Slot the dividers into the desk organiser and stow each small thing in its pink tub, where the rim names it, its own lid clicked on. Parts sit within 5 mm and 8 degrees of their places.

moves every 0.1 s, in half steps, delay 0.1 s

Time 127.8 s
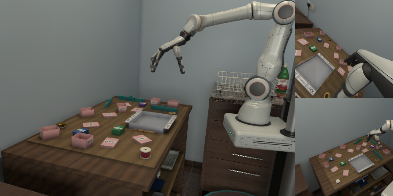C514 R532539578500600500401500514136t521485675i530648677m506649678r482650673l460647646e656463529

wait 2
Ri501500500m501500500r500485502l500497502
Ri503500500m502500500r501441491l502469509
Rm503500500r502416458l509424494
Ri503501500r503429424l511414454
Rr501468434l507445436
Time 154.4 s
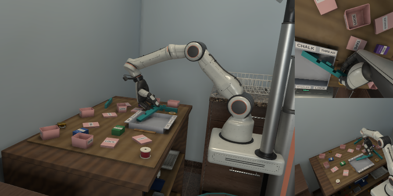C514 R519597590577539449481589541009t521552676i533582677m509583678r486557586l470557577e566511563

R503476500495500506500r500501496l500501497
R502464499491498512500
R498458497486498518500
R485464493489496525500t502524491m500490496r499502498l500501499
R474474492496494532500
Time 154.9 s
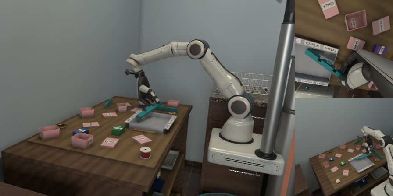C514 R519590589574542447473590534009t522552676i533583677m508582677r486558581l469559573e570508563

R465482486505492534500
R459486485513492535500
R457490485516494533500
R457492485518494534500
R457494485518494534500
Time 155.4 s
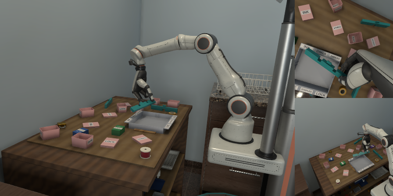C514 R508587587562565456445576535009t522552676i533583677m509582677r486560580l469560572e577500557

R457494485518494534500
R458494484518492534500
R458494484518492534500t501524491m499491496r500501499
R458496484518494534500
R459498485518494534500
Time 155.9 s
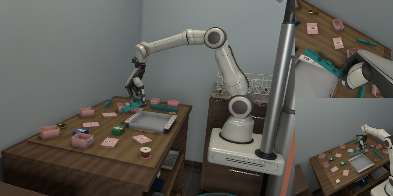C514 R495587584544585471425553540009t522552676i533583677m509582677r486560580l469560572e587493548

R459498485518492534500
R458498484518492534500
R461504484516492535500
R465510486516492535500
R470520490516494533500
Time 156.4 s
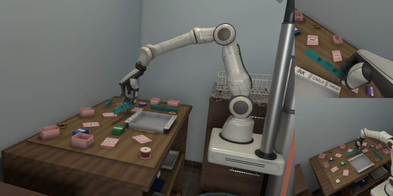C514 R481588581515598490410518539009t522552676i533583677m509582677r486561579l469560572e595488542

R477528489514494529500
R487532492510496520500
R498530497504498512500
R500520497
hold
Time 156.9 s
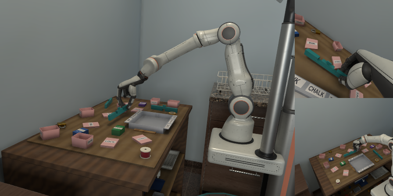C514 R474595579495600501406495535009t522552676i533583677m509582677r486561579l469560572e598487540

Rt500524491
hold
R503502500
R501516502498500504500
R501528502493500508500
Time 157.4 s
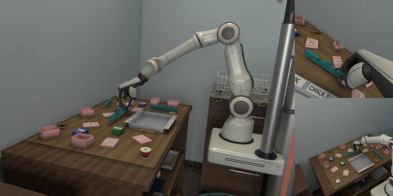C514 R474597579494600501406494535009t521552676i533582677m509582677r486561579l469560572e598487540

R501530502
R502524503
R503518500
R503512500
hold
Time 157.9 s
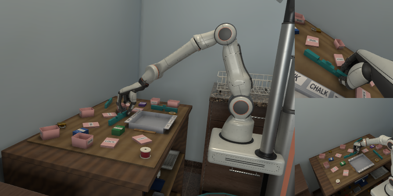C514 R474604579491600498406492535009t521552676i533582677m509582677r486561579l469560572e595488542

hold
R502502499t500518494i499492498m500493498
R502498499t500506498i500497499m500498499
Rt500499500i500501500m500501500
R502494499t500499500i500501500
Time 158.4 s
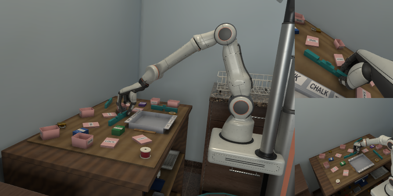C514 R474604579491600498407492535009t521552677i533583678m509582677r486561579l469560572e595488542

R502478499t500499500i500502500m500502500
R500458497t500498500i500503500m500502500
R496440488t500493500i500506500m500506500r500499502l500499502
R490434473502502499500t500492499i500507500m500507500r500496504l500500504
R480454445505504496500t500494500i500504501r500497509l500498505
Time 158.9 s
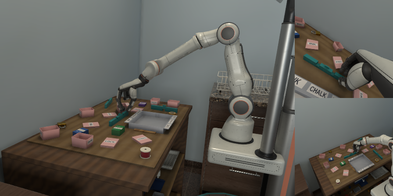C514 R473596578491600498407492535017t521548677i533587678m509586677r486560580l469560573e599487540

R470478422506504495500r500499506l501497508
R472498428505502496500r500500504l501498505
R479506448503502498500r500500503
R491504474m500500501r500500503l501500502
R498500491r500500503
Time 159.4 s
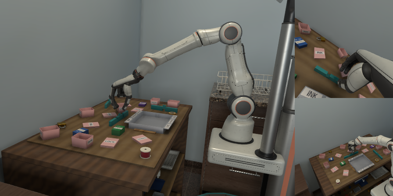C514 R466591562494600503408493538028t521541677i533591678m509591677r486557588l469557581e597487536

Rr500500503l500500502
Rr500500503l500499502
hold
R501498502l501499501
R501506502500498500500r500500501
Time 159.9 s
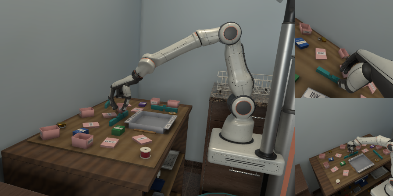C514 R466591561494600503408493538028t521541677i533591678m509591678r486557593l469556584e597487536

R501520502500496500500
R501534502500496500500
R501540502
R502536499
R503524500
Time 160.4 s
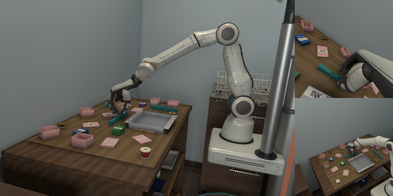C514 R466598561494600503407494535028t521541677i533591678m509591678r486557594l470556585e594488537

R503514500
R503510500
R503506500
hold
hold
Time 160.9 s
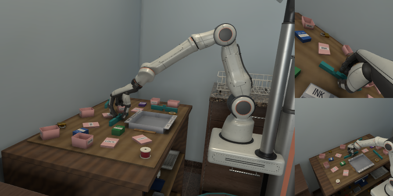C514 R466603561494600503407494535028t521541677i533591678m509591678r486557594l470556585e592489537

hold
Rt500506500i501494500m500494500
hold
Ri500493500m500494500
Rt500505500i500493500m500494500
Rt500505500i500493500m500494500
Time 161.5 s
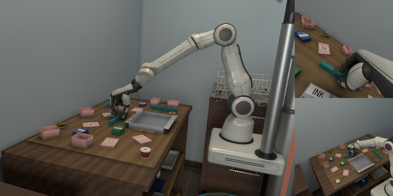C514 R466603561494600503407493535017t521547677i534585679m509586678r486557594l470556585e592489537

Rt500505500i500493500m500494500
Rt500502499i499497499m500498499
Rt501509497i499494498m500496498r500500498l500500499
Rt502517494i498492496m499494496r500500496l501500496
Rt502521493i498490496m499492496r500500496
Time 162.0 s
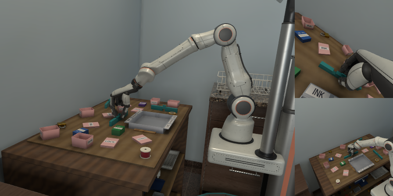C514 R466603561494600503407494535010t521549677i534579679m509581678r486557593l470556584e592489537

R502488499r500500496l501501496
R502466499i498489496m500491496r500500496l501501496
R512442499r500500496
R526428495500498497500r500501496l500501497
R553434491499498496500r500501496l500501497
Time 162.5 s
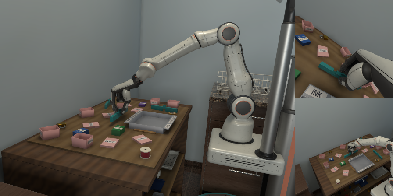C514 R467594561494600503407493535009t521550676i535579678m509581678r486557586l470557578e595488536

R583460484498498491500
R602484480499498488500r499501496l500501497
R605496478498498487500
R608502478498498487500
R605504480498498487500t503520494r500502499l500501499
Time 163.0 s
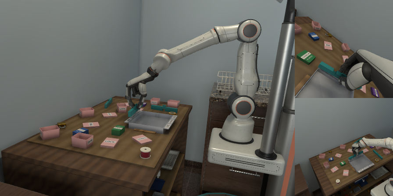C514 R489586556500600502406500534009t521550676i535579678m510581678r486558581l469558574e617484533

R593512481498500487500
R567524486497500490500
R538526492r499502499l500500499
R516514498498500494500
R504502499
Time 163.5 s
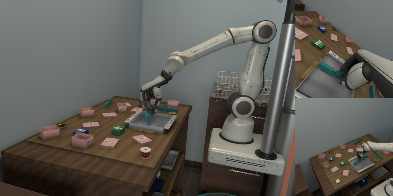C514 R510591552508600501406507533009t521550677i535579678m510581678r486561580l469559572e633485530

hold
hold
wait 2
R500500503
hold
R500500500
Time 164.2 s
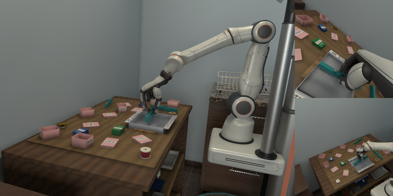C514 R510591552509600501406508533009t521550677i535579678m510581678r485561579l468559572e632485530

hold
hold
R505506496502504499500
R505512494504508499500
R504514495504506499500
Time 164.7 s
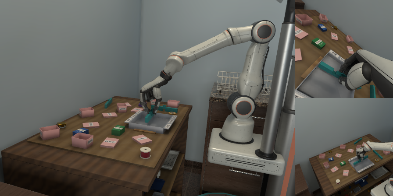C514 R510592551510600501407509535009t521550677i535579678m510581678r485561579l468559572e632484531

R502512496
R502508496
R500504497
R500504500496500501500t504520494
R501506502494500502500
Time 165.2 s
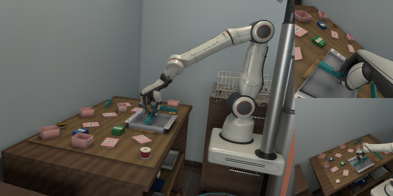C514 R511595550510599503408508537009t521550677i535579678m510581678r485561579l468559572e631484531

R502508503
R501508504498502501500
R498506504498502501500
R496504505
R500504503502500506500
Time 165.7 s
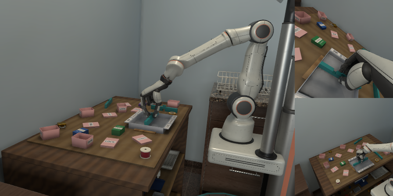C514 R510597550509600499408509538009t521550677i535579678m510581678r485561579l468559572e630484531

R504502499504500509500
R504502499502500506500
hold
hold
hold
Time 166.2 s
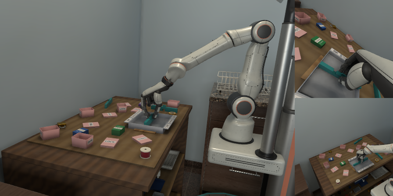C514 R510598551505600501407504538009t521550677i535579678m510581678r485561579l468559572e631484531

R506504501503500508500
R510512500505500514500
R509516498503500515500
R506516498503500510500
R504512499502500506500
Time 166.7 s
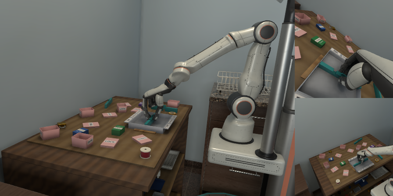C514 R511600551497600503407496537009t521550677i535579678m510581678r485561579l468559572e635485531

R503508500
R503504500
hold
hold
R503502500t502510497i498495498m499495498
R503500500t500499500i500499500m500499500
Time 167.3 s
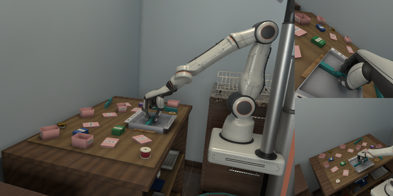C514 R511601550494600504407493537009t521550677i535579678m510581678r485561579l468559572e635485531

Ri500501500m500501500
R501498502t500498500i500501500m500501500
R501488502t500498500i500502500m500502500
R501478502t500497500i500502500m500503500
R500482500t500493500i500510499m500508499r500497504l501498504
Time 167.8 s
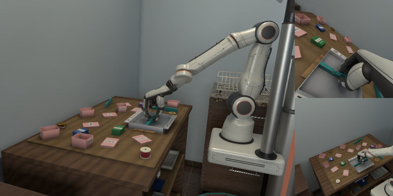C514 R511600550495600504407493537014t521547677i535582679m510583679r485561579l468559572e636485530

R500492500t500495500i499509499r501496505
Rr500498509l501497508
Rr500499506l501499505
hold
R501492502r500500503l501500502e500492500
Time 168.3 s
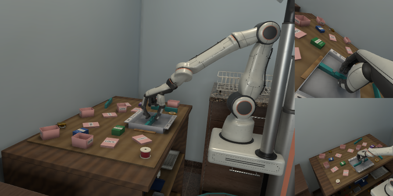C514 R511598550495600504407493537028t521542677i534591678m510591678r486558588l469556580e637485530

R501478502r500500503l500500502e500478500
R500462500m499500500r500500503l500500502e500464500
R500452500r500500503l500500503e503460500
R500446500l501500502e507460500
R501452502e504460499
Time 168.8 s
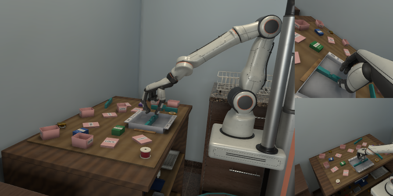C514 R511589550494600504407493537028t521542677i534591678m509591678r486557593l469556583e638479530

R501460502l501499501e500458500
R501460502e497458500
R500458500e500458500
R500458500e500458500
R503462500e500460500
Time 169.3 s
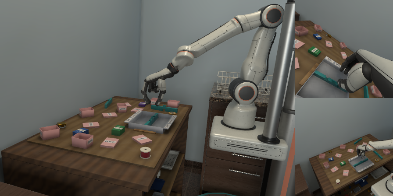C514 R511577550494600504407493537028t521542677i534591678m509591678r486557594l470555585e639467530

R501462502e497458500
R501472502e491458502
R500486500e493474500
hold
hold
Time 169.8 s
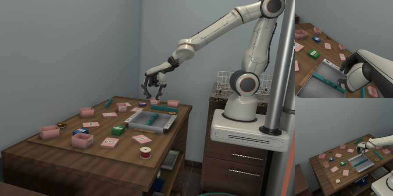C514 R511570550495600504407494537028t521542677i534591678m509591678r486557594l470555585e637457530

hold
hold
R484498512500498500500
R466500525500496500500
R447504536500494500500
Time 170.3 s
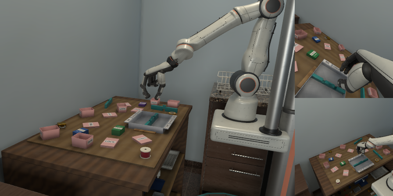C514 R510570551494600504407493537028t521542677i534591678m509591678r486557594l470555585e636457530

R434506548498494501500
R427508559498494501500
R422510567501492502500
R422510570502492503500
R426510572501494504500
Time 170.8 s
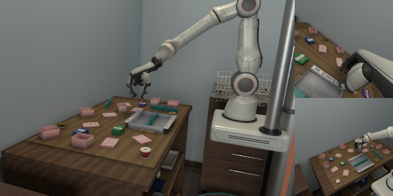C514 R490573566496600503405495530028t521542677i534591678m509591678r486557594l470555585e613456534

R428512575501494504500
R432514577502492503500
R435514577502492503500
R435514577501492504500
R438514581501494504500
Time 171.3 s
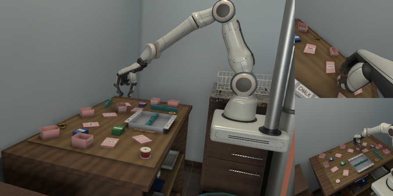C514 R470578587495600502403495522028t521542677i534591678m509591678r486557594l470555585e591462545

R442514580501494504500
R443514581501494504500
R446516582502494503500
R448516585502492503500
R451516588501492504500
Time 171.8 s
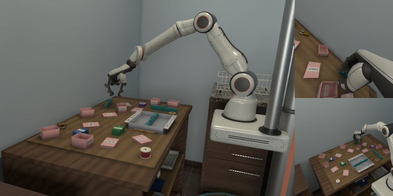C514 R454583610495600502401495516028t521542677i534591678m509591678r486557594l470555585e574475559

R453516589500494503500
R455516588500494503500
R459518590501494504500
R466516582501494504500
R473512565
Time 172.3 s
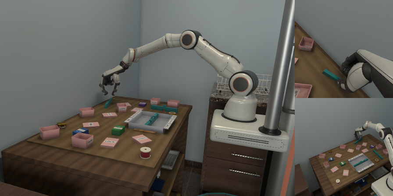C514 R442589634495600500401495509028t521542677i534591678m509591678r486557594l470555585e561497575

R480508547502498503500
R491502524
R498498507
R502496499
hold
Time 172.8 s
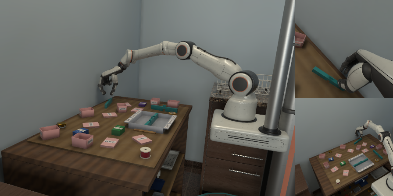C514 R438590643494600501400494507028t521542677i534591678m509591678r486557594l470555585e556511582

hold
hold
hold
R500496497
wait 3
R514506502
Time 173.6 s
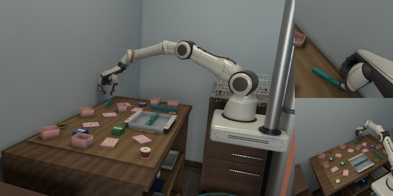C514 R438590643494600501400494507028t521542677i534591678m509591678r486557594l470555585e556510582

R522518506498502501500
R516538505
R507552502
R503546498
R502530499
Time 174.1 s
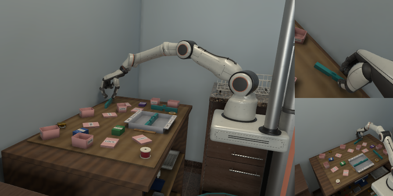C514 R441598644493600500401493508028t521542677i534591678m509591678r486557594l470555585e557511583

R502512499
hold
hold
hold
Rt500504500i500498500m500498500
Rt500506500i500496500m500495500
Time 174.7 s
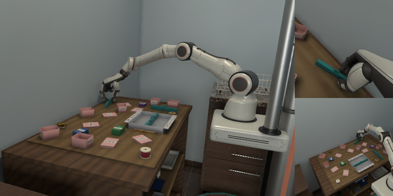C514 R441603644493600501401493508028t521542677i534591678m509591678r486557594l470555585e557512583

Rt500506500i500496500
Rt500506500i500496500m500495500
Rt500505500i500496500m500495500
Rt500505500i500495500m500495500
Rt500503500i500495500m500499500
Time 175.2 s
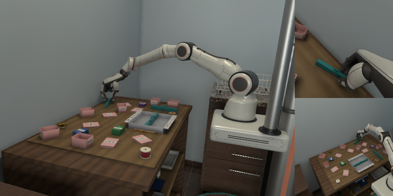C514 R441603644493600501401493508014t521550677i534586678m509584678r486557594l470555585e557512583

Rt500500499i500495500
Rt501506498i499499499m500497499
Rt502516495i498495498m500492497r500500497l500501497
Rt503525492i498492497m500489495r500500496l501500496
Rt503526491i498488496m499488495r500500496l501501496
